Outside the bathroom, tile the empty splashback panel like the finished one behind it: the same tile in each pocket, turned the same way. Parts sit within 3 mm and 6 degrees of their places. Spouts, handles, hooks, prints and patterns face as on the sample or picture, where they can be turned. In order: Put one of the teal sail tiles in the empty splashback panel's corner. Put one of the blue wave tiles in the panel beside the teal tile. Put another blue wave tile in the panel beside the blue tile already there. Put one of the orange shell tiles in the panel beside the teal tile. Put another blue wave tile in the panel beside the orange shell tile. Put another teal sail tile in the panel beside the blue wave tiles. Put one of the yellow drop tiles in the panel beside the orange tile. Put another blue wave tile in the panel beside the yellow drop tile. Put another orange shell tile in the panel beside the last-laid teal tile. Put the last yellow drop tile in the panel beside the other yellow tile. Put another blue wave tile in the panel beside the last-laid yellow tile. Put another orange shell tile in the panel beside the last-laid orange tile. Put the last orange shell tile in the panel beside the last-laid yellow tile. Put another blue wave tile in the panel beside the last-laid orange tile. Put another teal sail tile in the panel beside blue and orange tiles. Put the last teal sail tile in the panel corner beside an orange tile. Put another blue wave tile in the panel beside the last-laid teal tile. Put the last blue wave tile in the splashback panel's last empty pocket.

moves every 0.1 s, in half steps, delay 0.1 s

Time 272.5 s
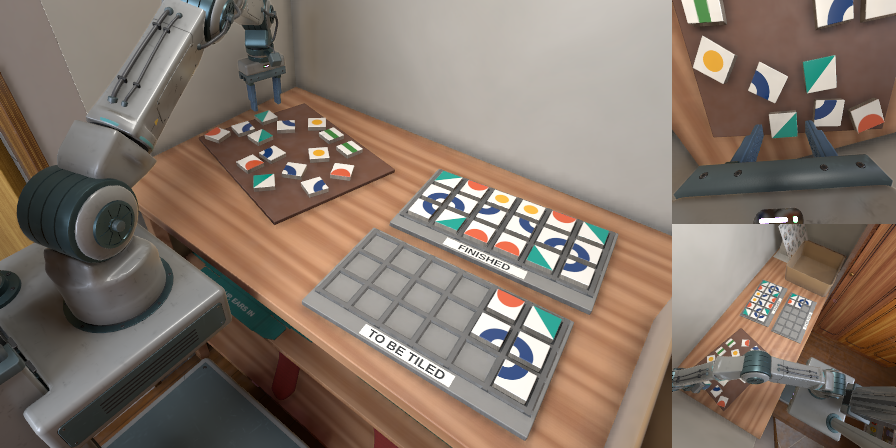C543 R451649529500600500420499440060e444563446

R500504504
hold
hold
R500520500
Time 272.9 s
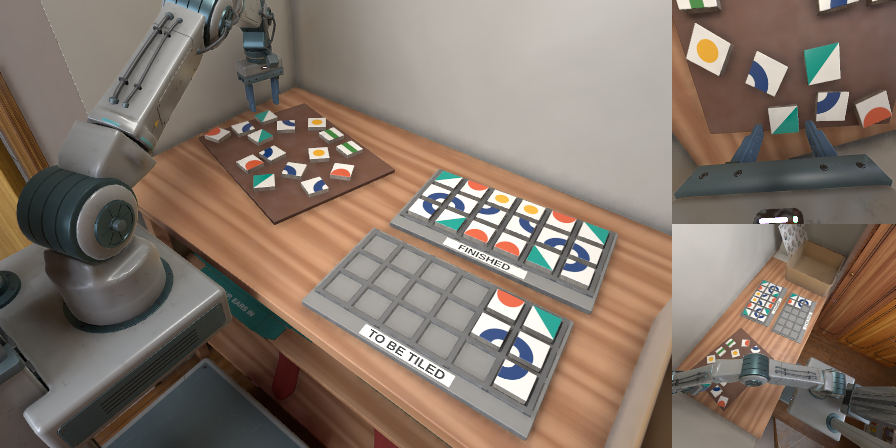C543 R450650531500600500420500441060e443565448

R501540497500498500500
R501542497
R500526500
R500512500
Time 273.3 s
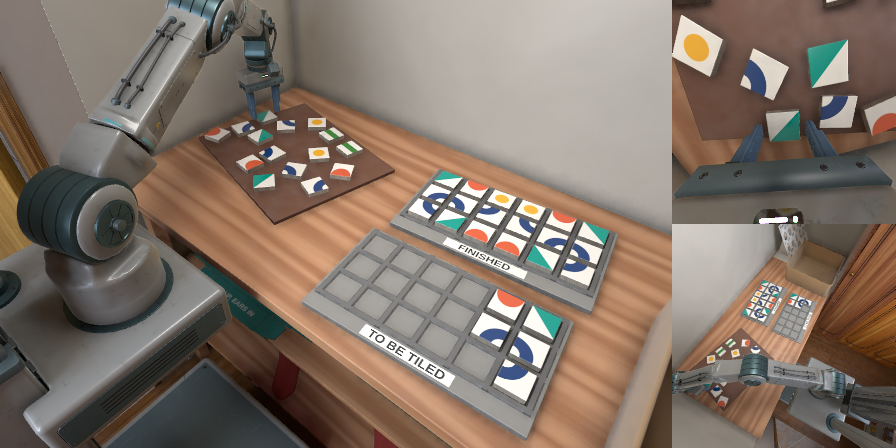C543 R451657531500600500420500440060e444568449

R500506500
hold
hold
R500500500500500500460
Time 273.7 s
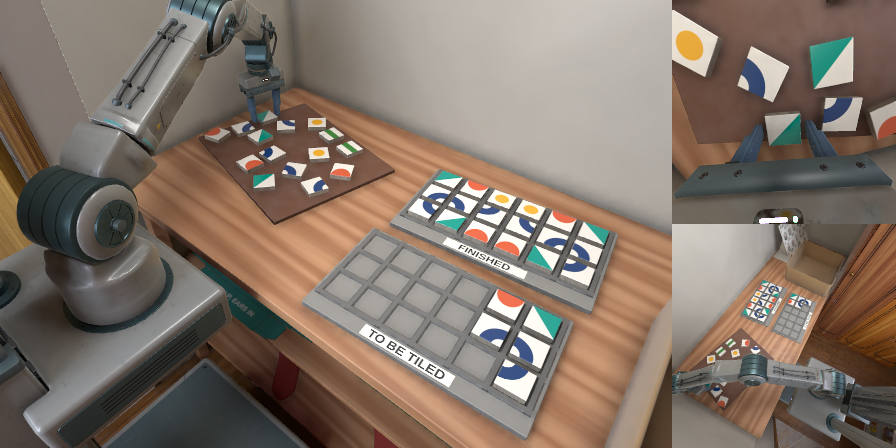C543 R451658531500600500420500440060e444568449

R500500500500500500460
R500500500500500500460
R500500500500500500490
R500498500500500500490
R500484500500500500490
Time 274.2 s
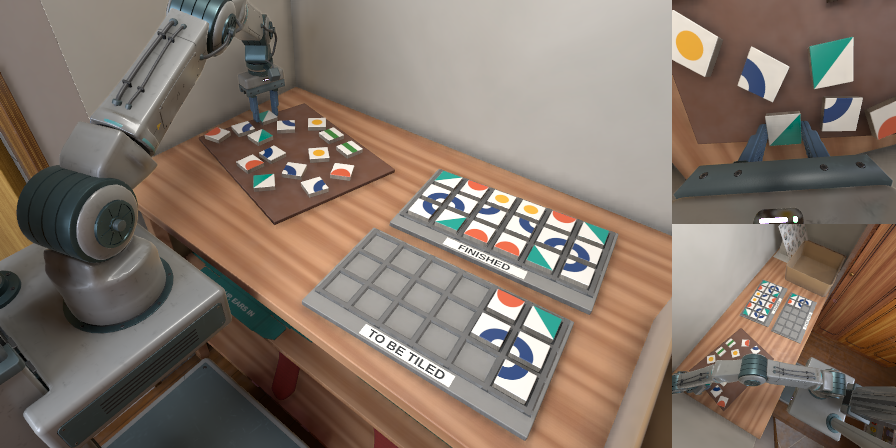C543 R451658531500600500420500440047e444568449

R501468497
R511454478
R523450456500498500500
R540458429500496500500
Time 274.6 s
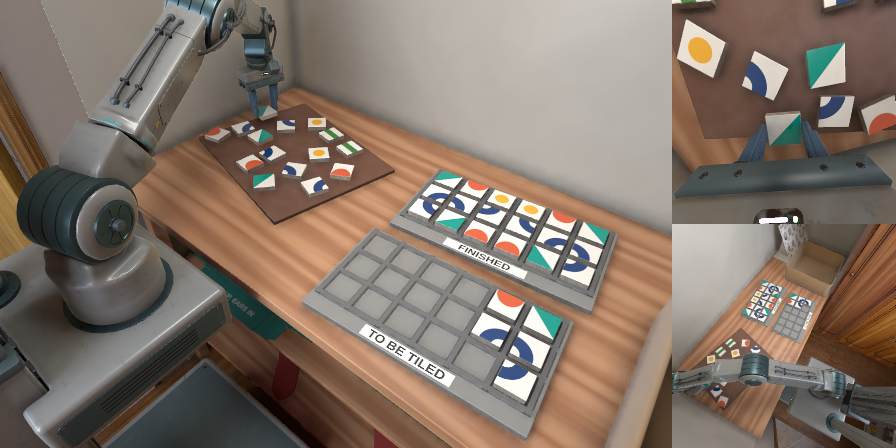C543 R451653530500600500420500440047e444564447

R551474410498496501500
R556488399498496501500
R556494399498494501500
R555498397e536450431
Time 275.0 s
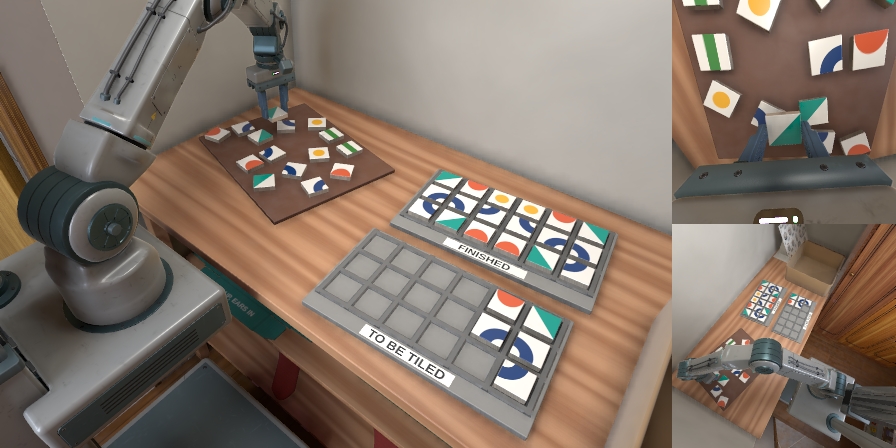C543 R462647510500600500422500437047e452546431

R555500397500496500500
R555500397500496500500
R556498399500496500500
R556498399498496501500
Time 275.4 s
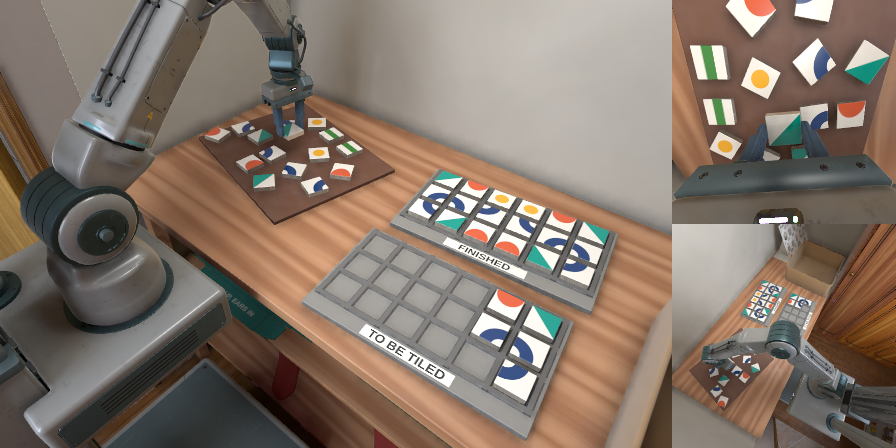C543 R474647488500600500424501435047e458537417

R555498397498496501500
R555500397498496501500
R556500399500494500500
R556498399
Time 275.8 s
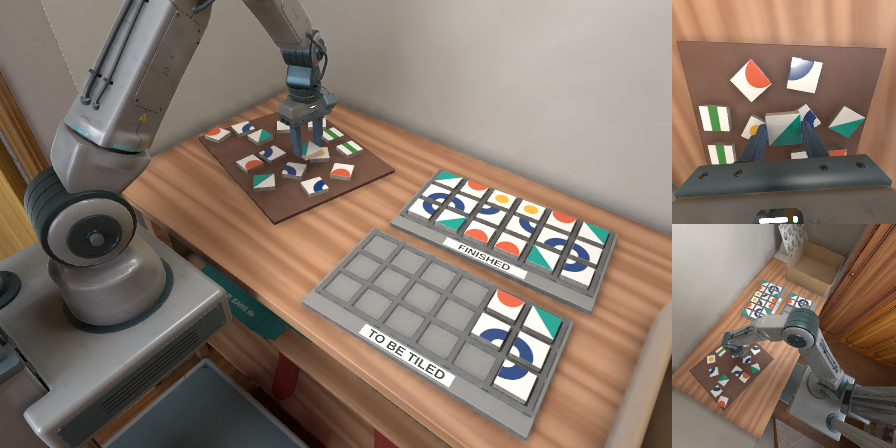C543 R485647469500600500426500433047e461532407

R556498399500496500500
R554500400500496500500
R556500399498494501500
R555500397
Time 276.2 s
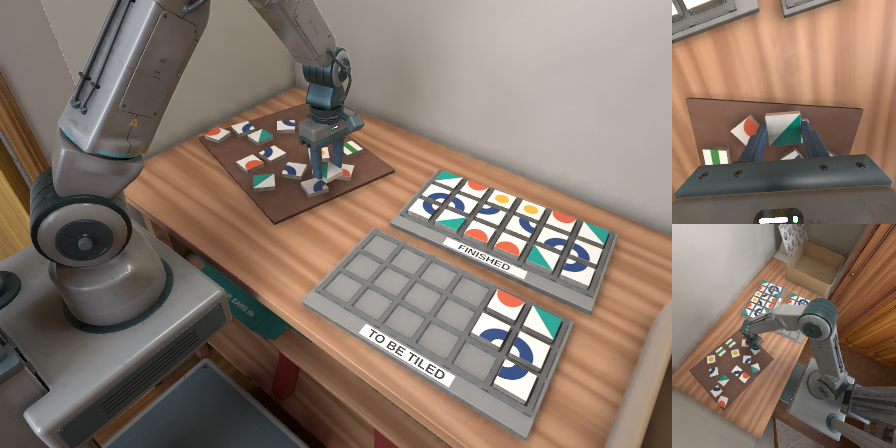C543 R497647448500600500428501430047e464528394

R556498399500496500500
R556498399500496500500
R556500399500496500500
R555500397500496500500
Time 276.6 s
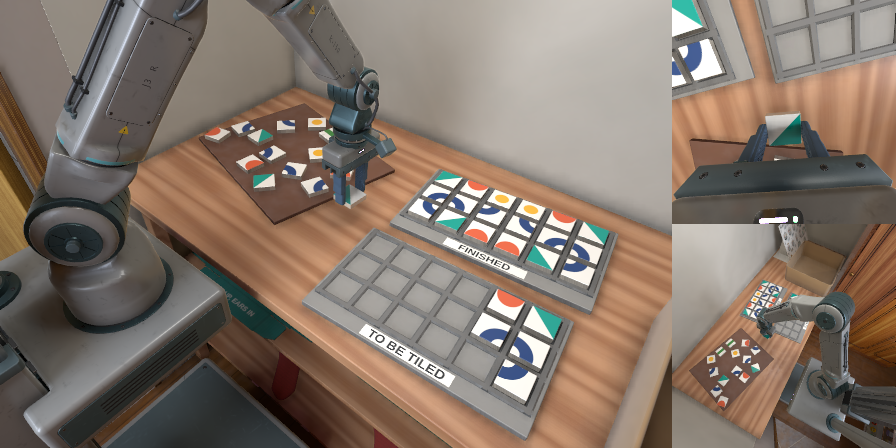C543 R509647427500600500431500428047e466526382

R553500398500494500500
R554500400
R556500399500496500500
R556500399500496500500
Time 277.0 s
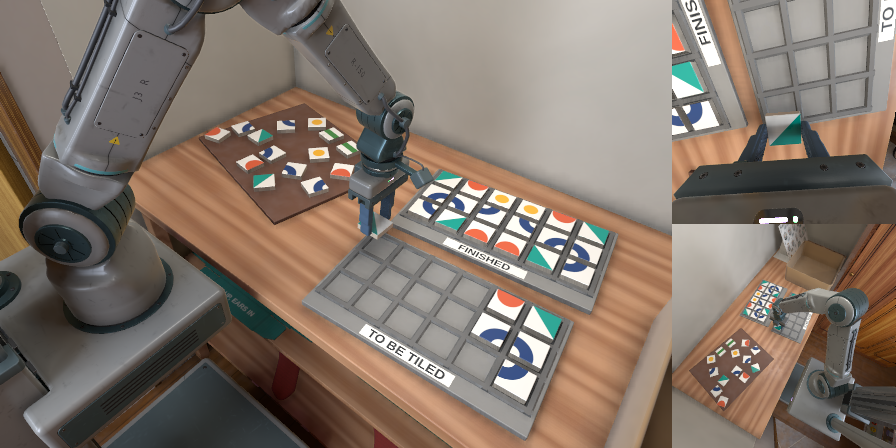C543 R520647406500600500433500425047e469526370

R555500397500496500500
R556500399500496500500
R556500399500494500500
R556498399
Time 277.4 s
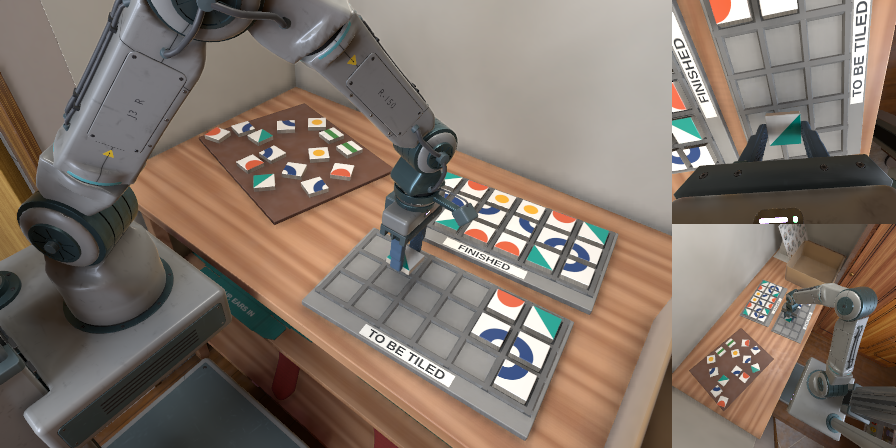C543 R532647384500600501436500423047e473529359

R554500400498496501500
R554502400499496498500
R555504402499496498500
R549506409500496500500
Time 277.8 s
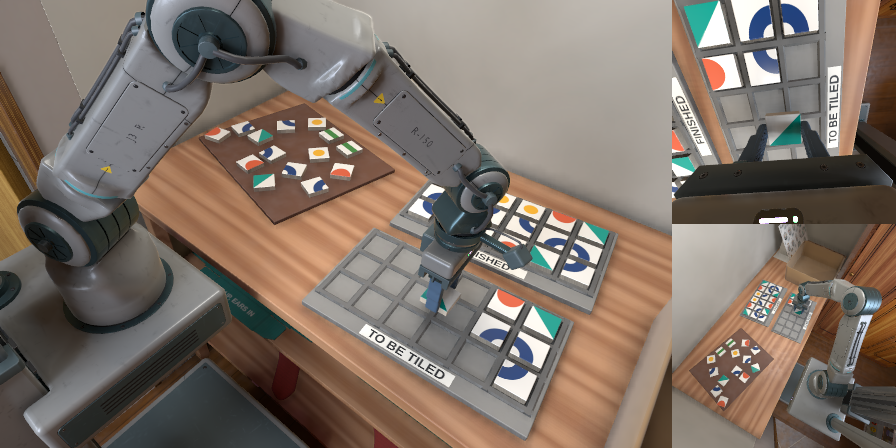C543 R544647363500600500438500421047e477534348

R542512424500496500500
R530516447500496500500
R518518469
R507512486499498498500
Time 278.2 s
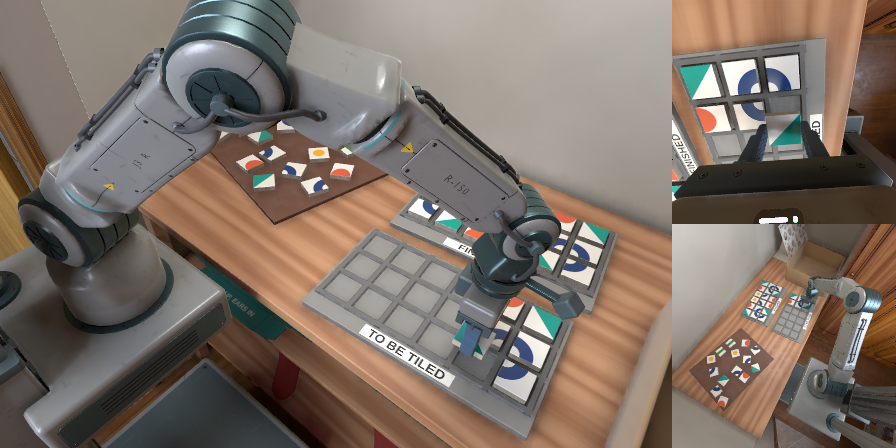C543 R554650346499600501441500419047e482542339

hold
hold
hold
R500516500
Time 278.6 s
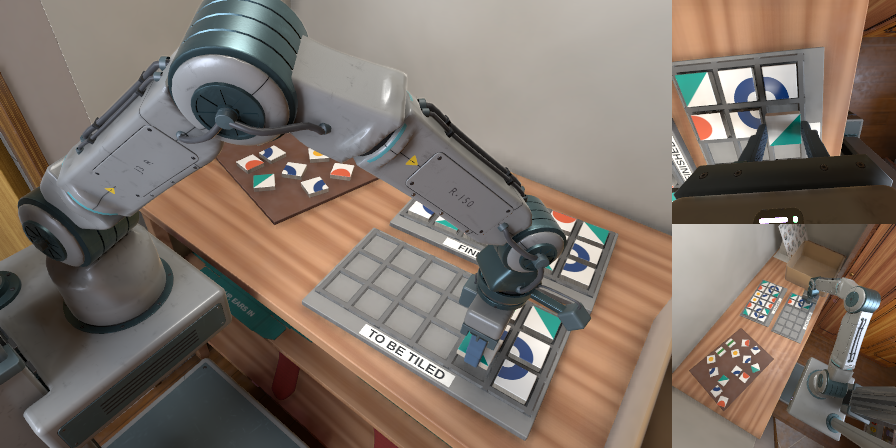C543 R554651345500600500441500419047e482543339

R500532500
R502534499
R500524500
R500514500500498500500
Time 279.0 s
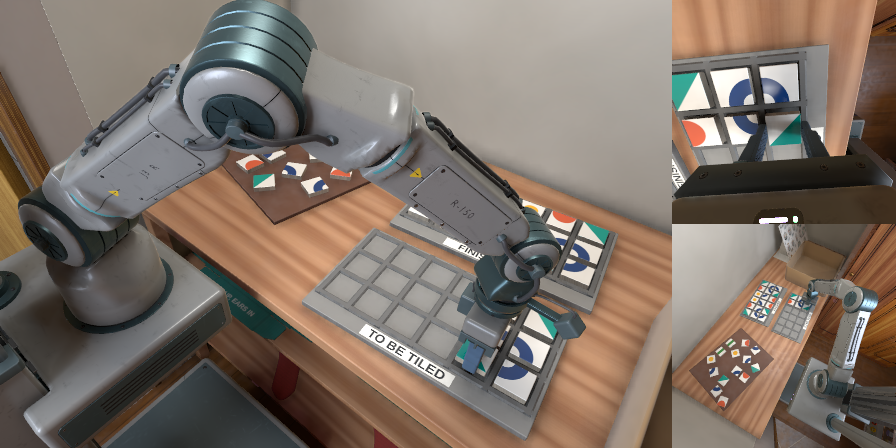C543 R555656345500600500441500419047e484545339

R500506500500498500510
R500502500500500500504
R499498503
R501484502
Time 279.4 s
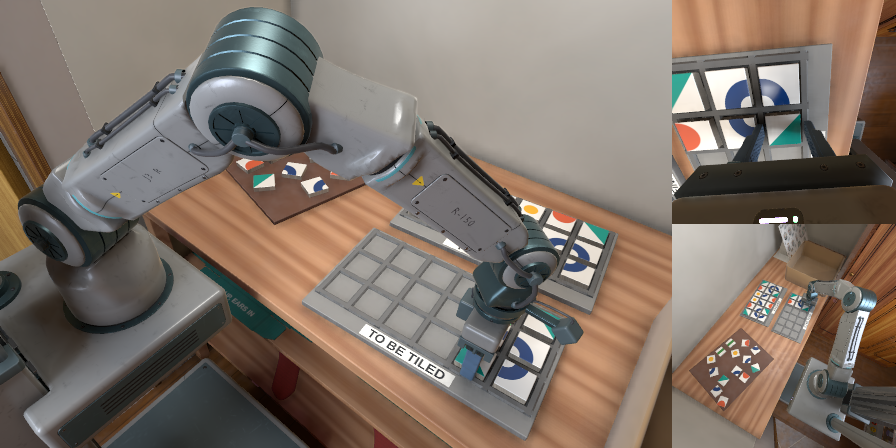C543 R554658345500600500442500419051e485546339

R500468504
R490456523500504500500
R479454550500510500500
R472464579500512500500
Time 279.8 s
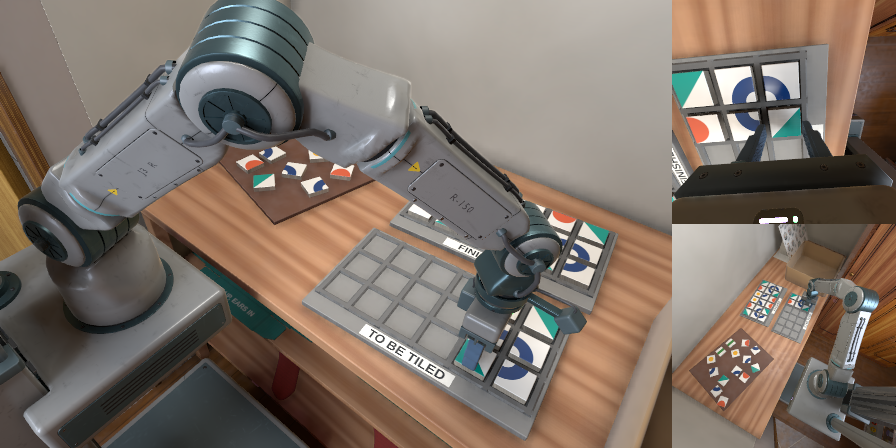C543 R554652347500600500441500419051e483543340

R464480597498514501509
R460492607498516501500
R459498610500516500500
R459500610500514500500
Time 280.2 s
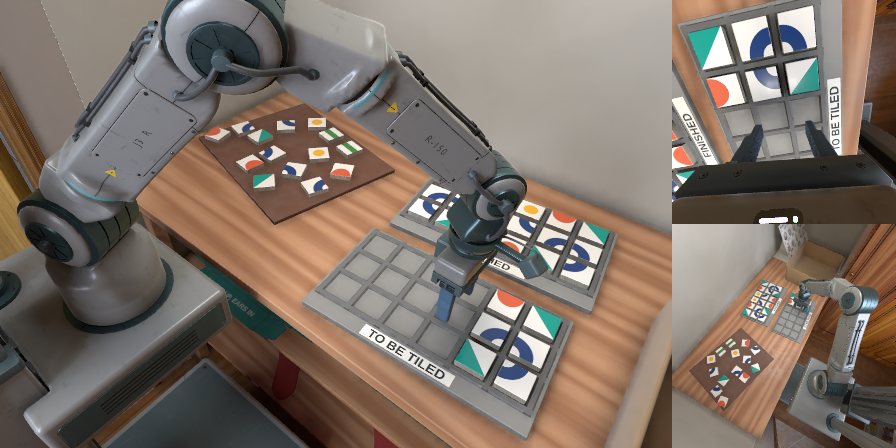C543 R547647366500600499433500426060e478535351

R460498607500514500500
R459498610500516500500
R458498608500516500500
R459500610501514502500
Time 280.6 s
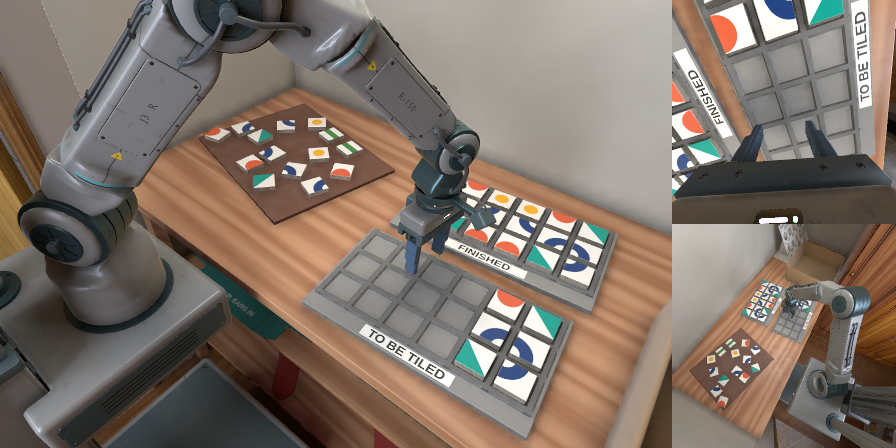C543 R538647389500600499425500434060e476531363

R461500609500514500500
R460500607500516500500
R458498608500516500500
R460498607500514500500
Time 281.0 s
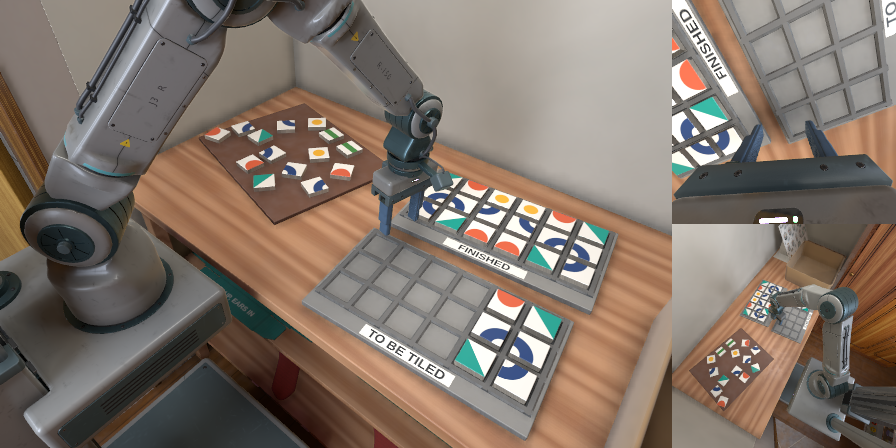C543 R529647412500600499418500443060e474530376

R461500609502514499500
R461500609502516499500
R461500609500516500500
R459500610500514500500
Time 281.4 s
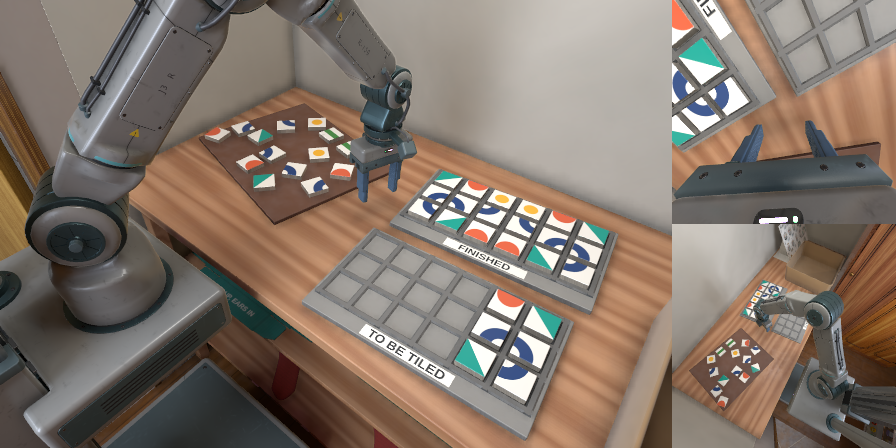C543 R520647434500600500412500452060e472531388

R459500610500514500500
R460498607500516500500
R460500607500516500500
R461500609502514499500
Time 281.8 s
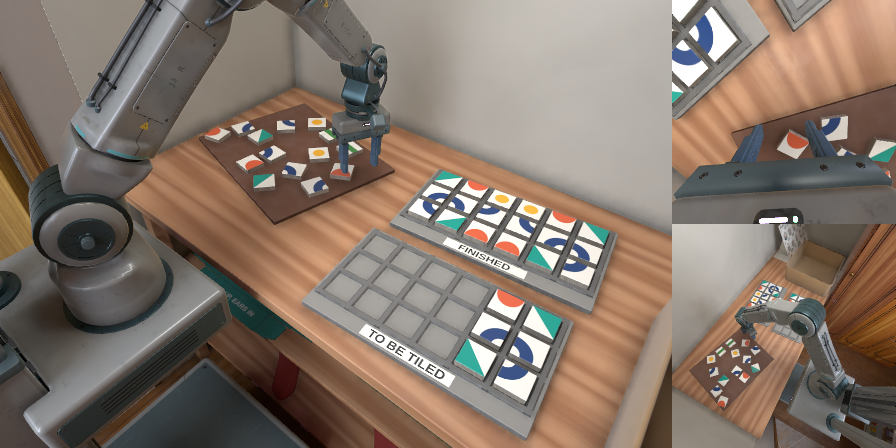C543 R511647457500600499407500462060e469535402

R459500610502514499500
R459500610500516500500
R460500607500516500500
R460500607500514500500
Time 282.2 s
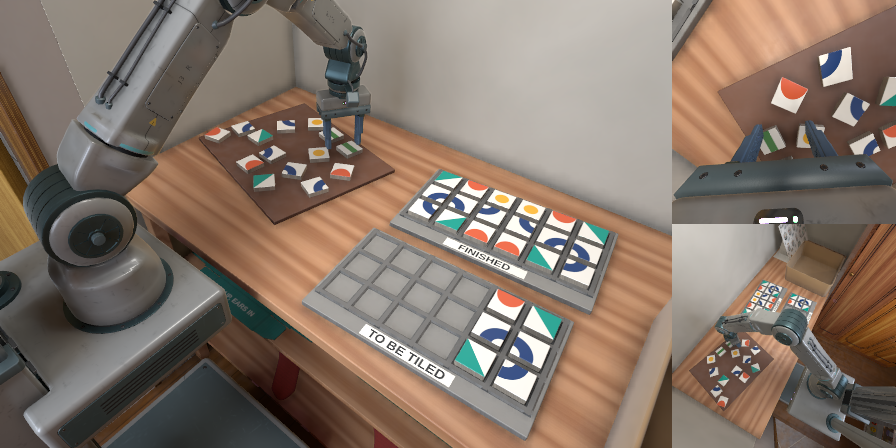C543 R502646481500600500404500473060e466542416

R460500607502514499500
R459502610502516499500
R460504607500516500500
R464508597499514498500
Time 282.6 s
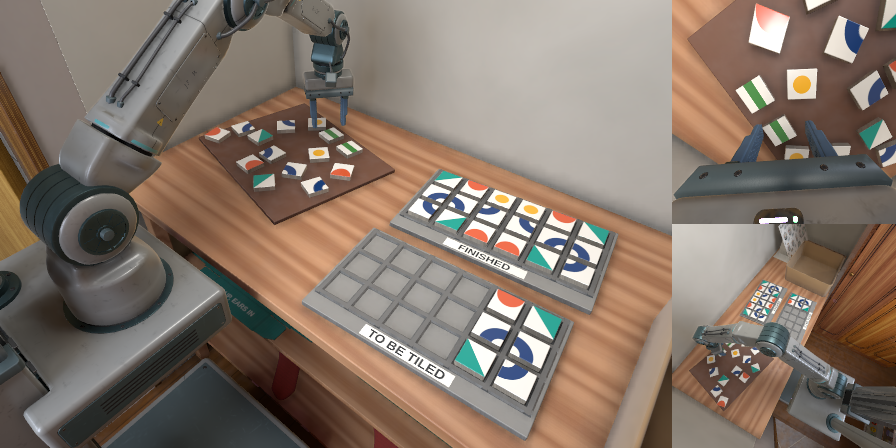C543 R494647503500600500401500484060e461552430

R469512582501514497500
R478514557502512499500
R488516533500510500500
R495512515
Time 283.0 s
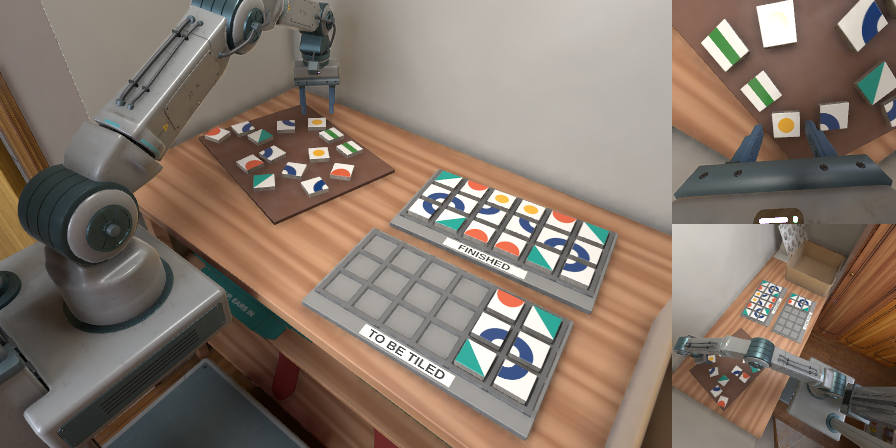C543 R487649521500600500400500494060e457566442

hold
R500500500
hold
R501504502
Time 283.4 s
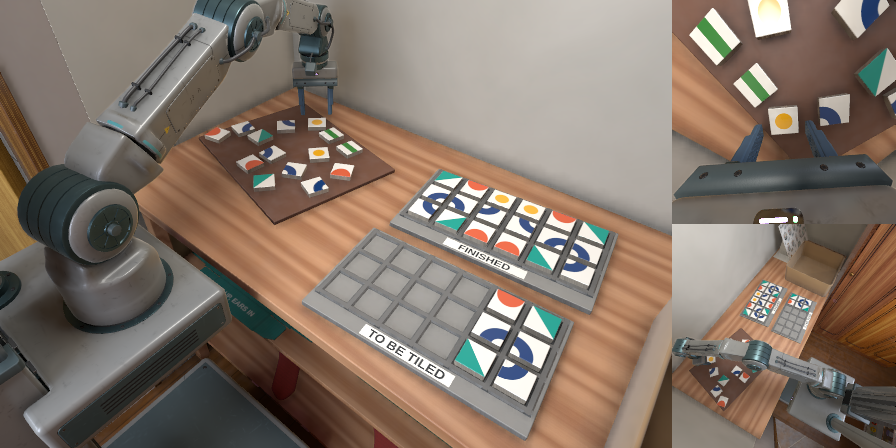C543 R486650523500600499400500496060e456569444

R500520500
R502538499
R502540499
R502528499
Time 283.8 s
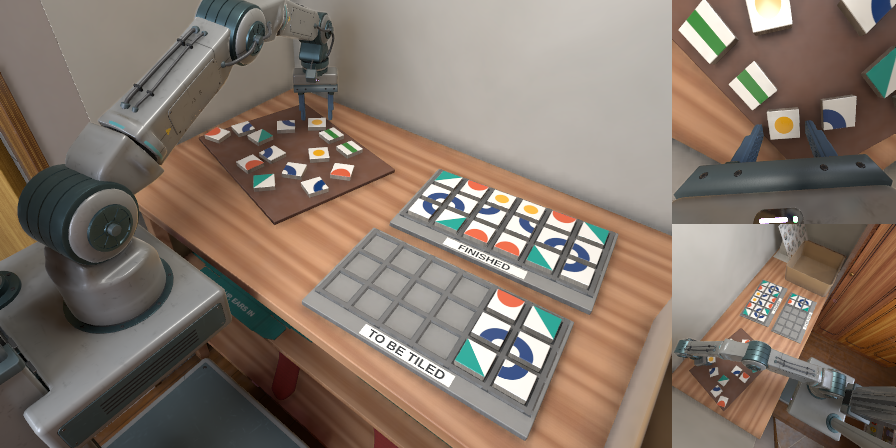C543 R486656523500600499400500496060e456571444

R500514500
R500506500
hold
R499500498500502500460
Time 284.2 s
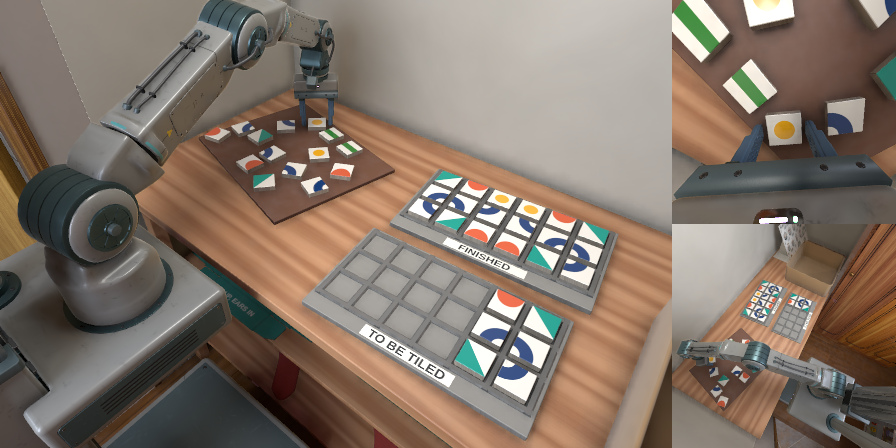C543 R486659523500600500400500496060e457573445

R499500498500502500460
R500500500502500499460
R500498500500500500490
R500496500500500500490
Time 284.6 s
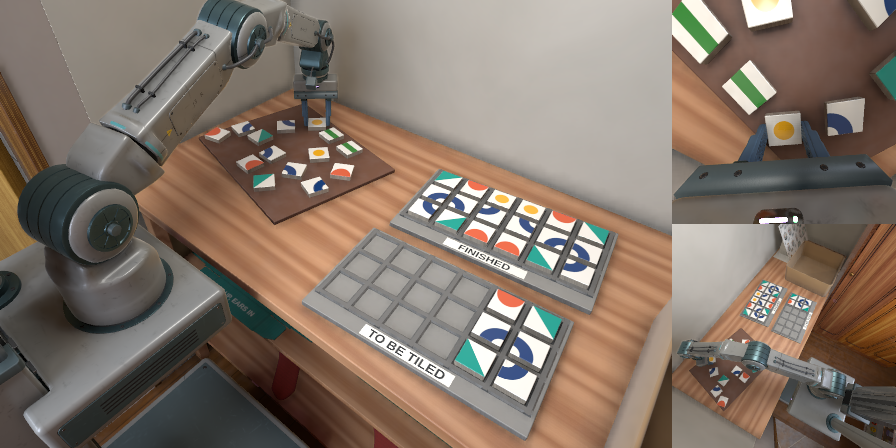C543 R486659523500600500400500497047e457572445

R501484502500500500490
R503468497
R511454478500494500500
R521450457501490502500
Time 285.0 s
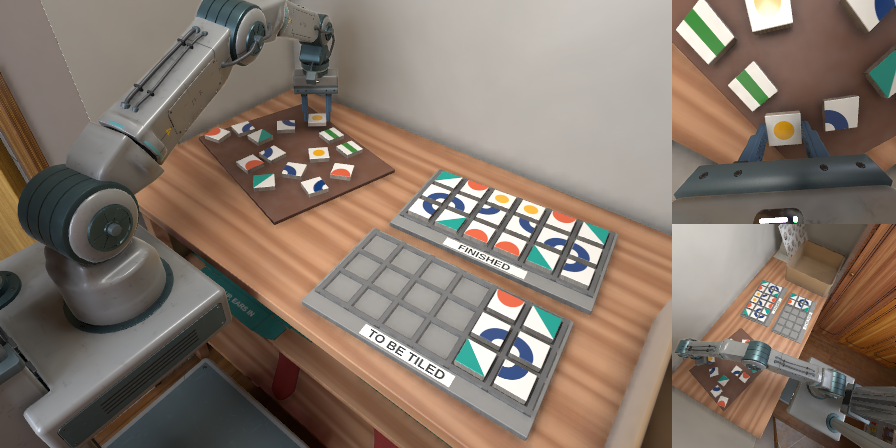C543 R487654522500600500400500497047e456571444

R536458431501486502500
R545476410500484500500
R550490400500482500500
R551494397498482501500
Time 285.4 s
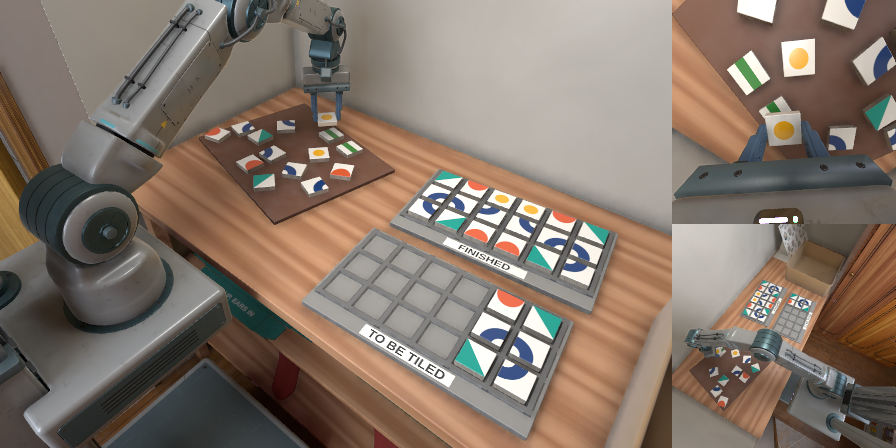C543 R495647507500600500401500486047e461557434

R551498397498482501500
R551500399500484500500
R551498399500484500500e533466432
R551498397498482501500e533470432
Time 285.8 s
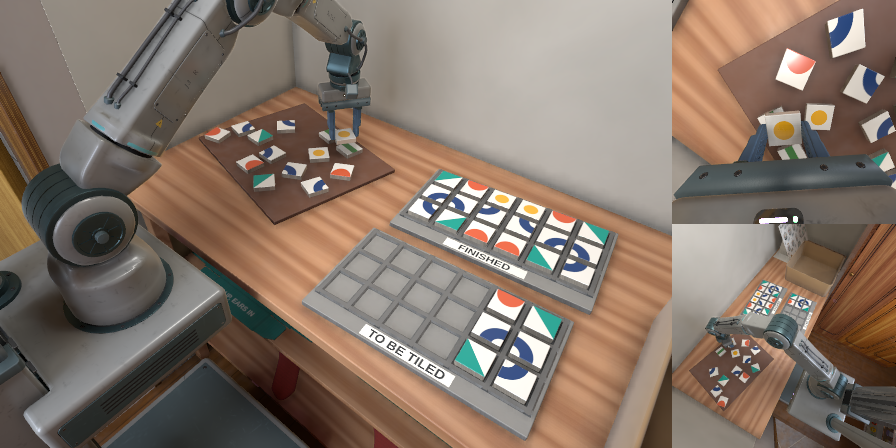C543 R506647485500600500404500473047e466546421

R551498397499482503500e527474435
R551498399501484502500
R551500399500484500500
R551500399500482500500
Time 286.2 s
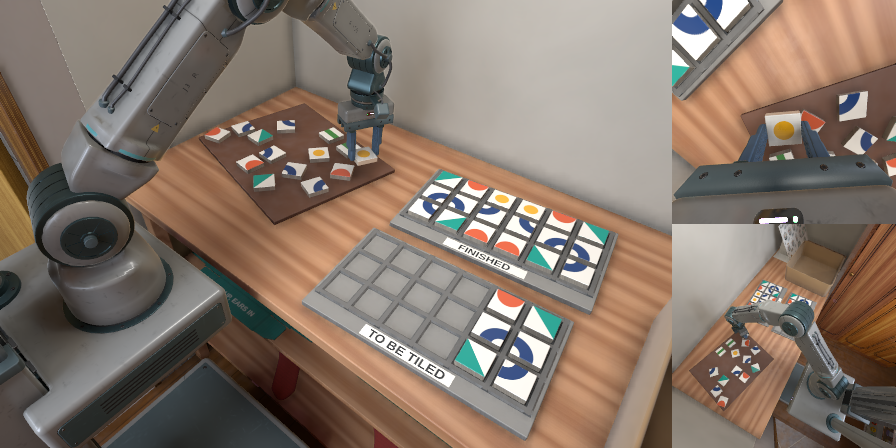C543 R517647464500600500408500461047e472541407

R549500398500482500500
R551498399500482500500
R551498399500484500500
R551500399498484501500
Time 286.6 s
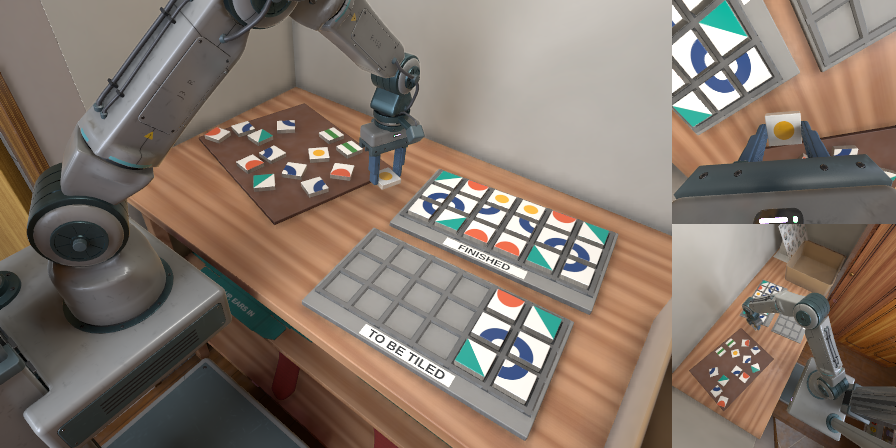C543 R528647443500600500414500449047e476537394

R551500399498482501500
R550498400500482500500
R550498400500484500500
R551500397500484500500
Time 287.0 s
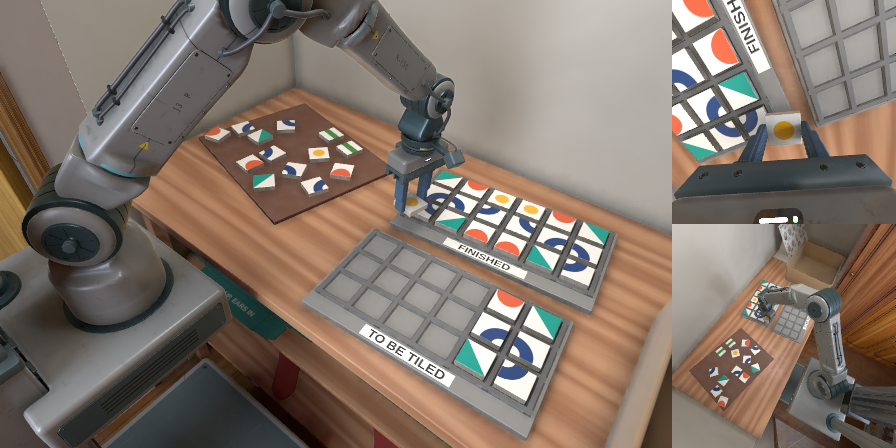C543 R538647421500600500421500439047e480537381

R551500399500482500500
R551500399500482500500
R550502400500484500500
R550504400500484500500
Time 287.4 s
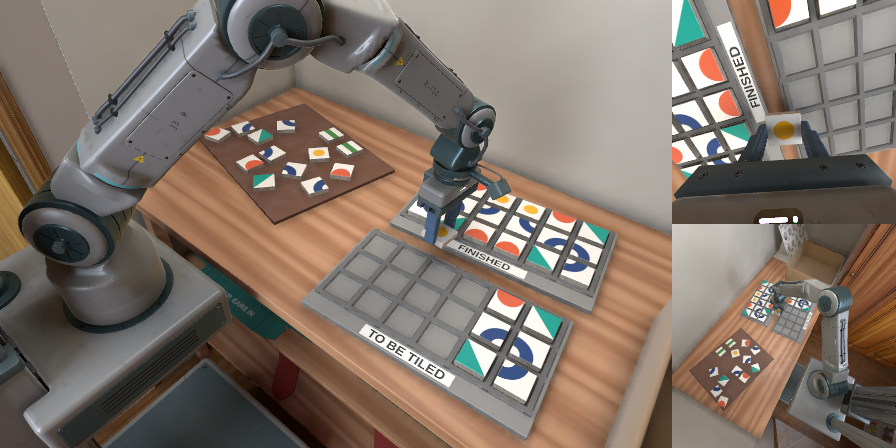C543 R549647400500600500429500429047e484539369

R545508410500482500500
R538510424499482498500
R526516448499486498500
R517516467500490500500
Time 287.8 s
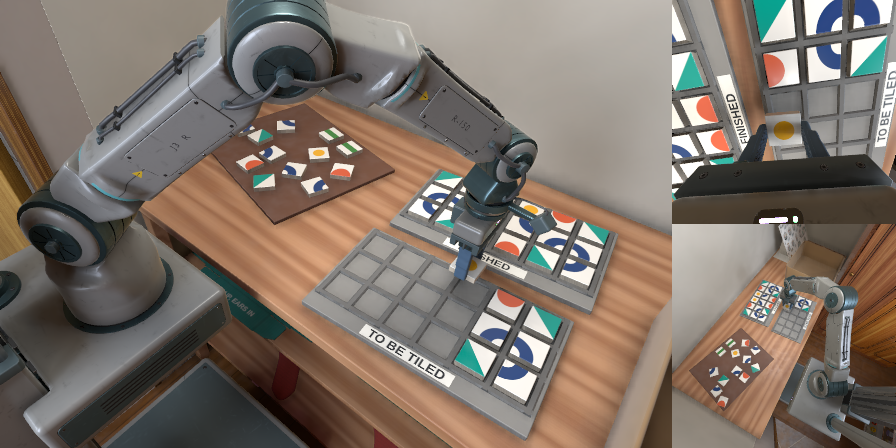C543 R559649381500600500439500421047e488544357

R507512486500494500500
hold
hold
hold
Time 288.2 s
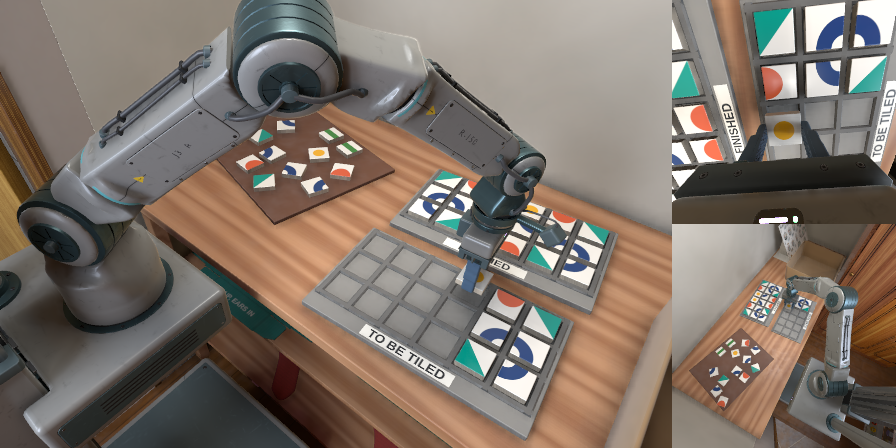C543 R560651379500600500442500419047e489546356

R500520500
R498538501
R498538501
R500526500
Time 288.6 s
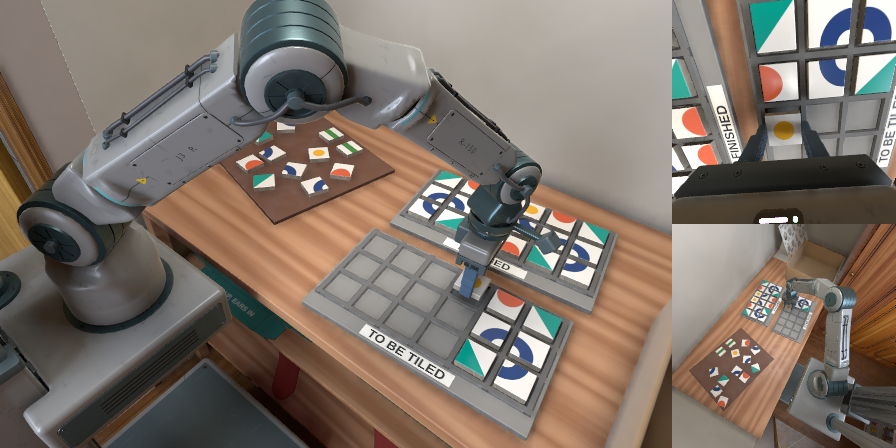C543 R560657379500600500441500419047e491548357

R498512501
R498506501500500500510
R500502500500500500504
R500500500
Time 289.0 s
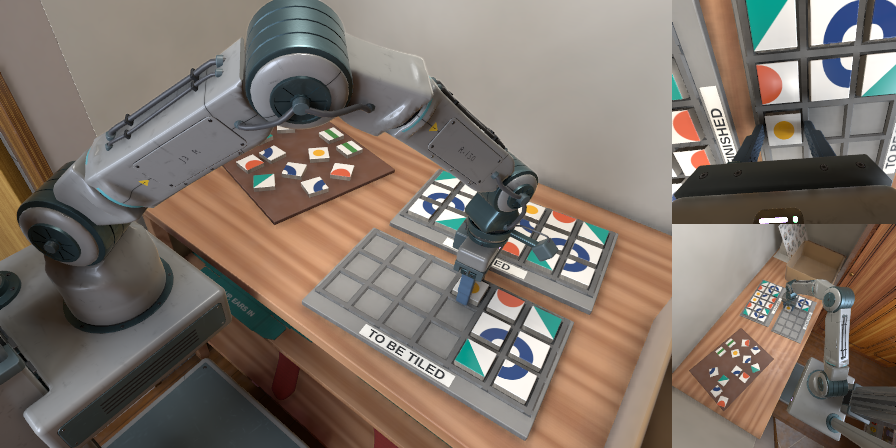C543 R560658379500600500441500419056e492549357

R500486500
R497470503
R487458521500504500500
R473454539500510500500
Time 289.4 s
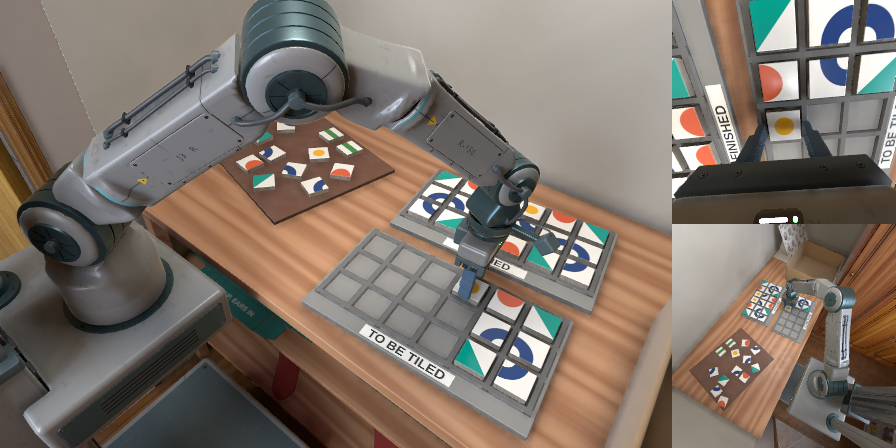C543 R559654380500600500441500419051e491548357

R458464565500512500500
R447476582500514500509
R440490592500516500500
R439496592500516500500
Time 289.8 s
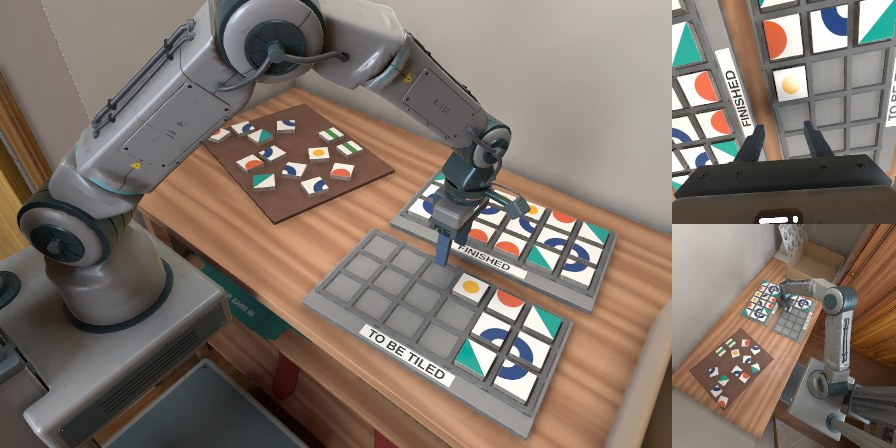C543 R550648394501600500434500425060e485540363

R439498592501514502500
R439498592501514502500
R440498592500514500500
R438498590500516500500
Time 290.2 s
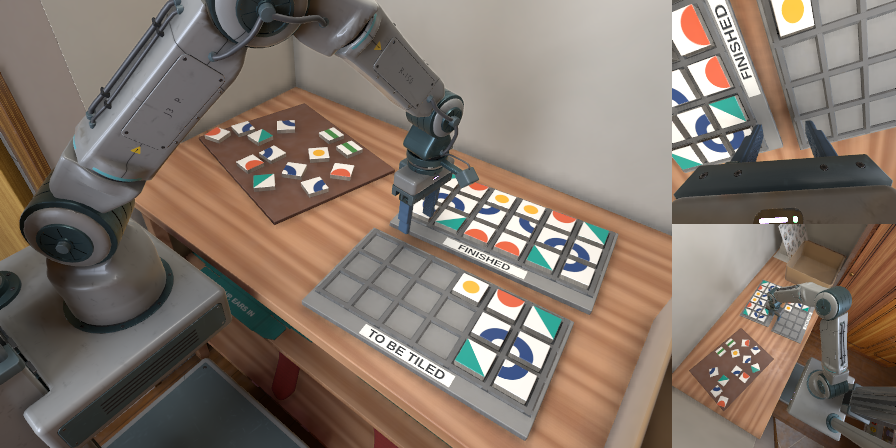C543 R535647416500600500425500434060e479535377

R440498592500516500500
R440500592500514500500
R439500592500514500500
R439498592500514500500
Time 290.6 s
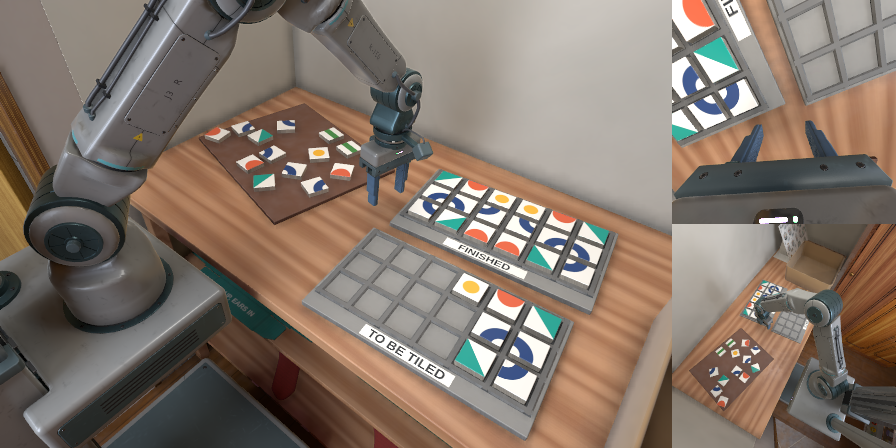C543 R524647433500600500419500441060e475533385

R440498592500516500500
R440498592500516500500
R439500592500514500500
R439500592500514500500
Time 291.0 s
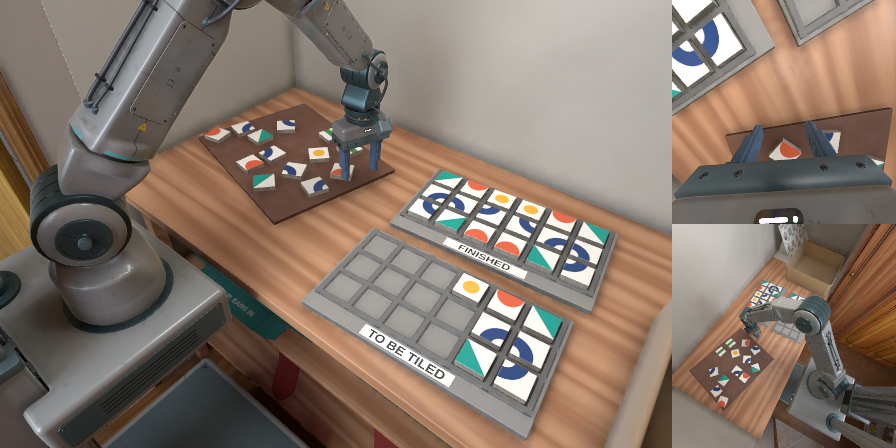C543 R511647452500600500413500451060e470533397

R439500592500514500500
R440498592500516500500
R440498590500516500500
R440498590502514499500
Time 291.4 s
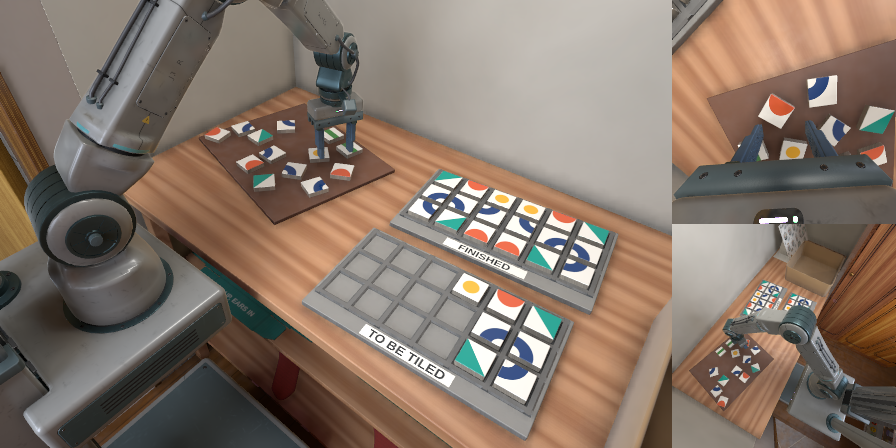C543 R496647474500600499407500462060e463536412

R439500592502514499500
R439500592500514500500
R439500592500516500500
R440498592500516500500
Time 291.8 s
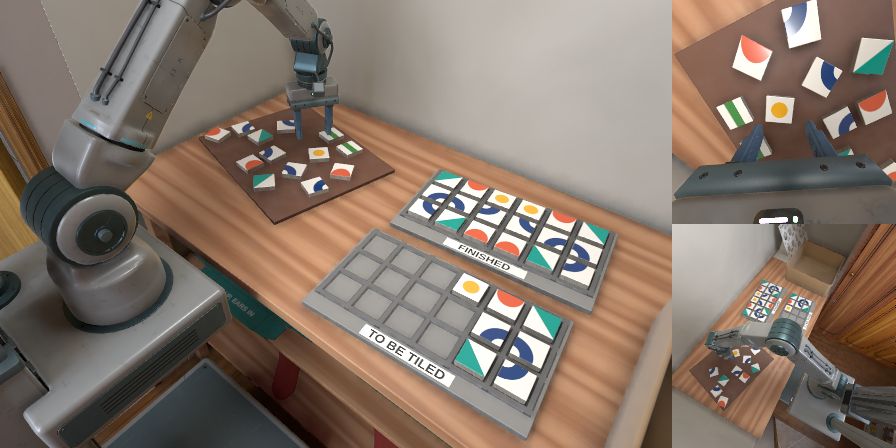C543 R483647493500600500404500473060e457542424

R440500592500514500500
R441504589500514500500
R447508580502514499500
R455510568502514499500
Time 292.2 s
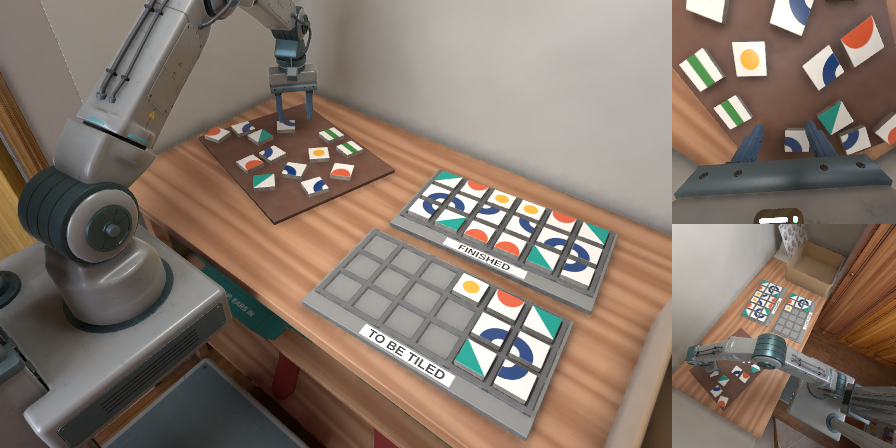C543 R472647510500600499402500482060e452548433

R468516548502512499500
R480518530500510500500
R491512515
hold
